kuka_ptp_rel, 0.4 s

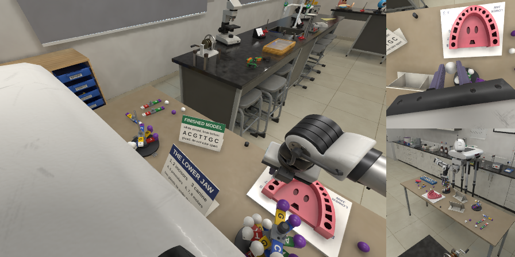R joints 66 109 -74 142 -84 77 71, 591 64 236, 32 6 -94, 16 -99 -1, 28. Torso joints 682. Base. Head 44 43. Camera 230 57 659, 53 51 -68, 69 -72 0

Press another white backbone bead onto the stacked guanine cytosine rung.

PTP_REL {A1 -20.23, A2 -0.82, A3 -0.29, A4 -3.07, A5 -1.55, A6 7.19, A7 16.04}
GRIP(25.3)
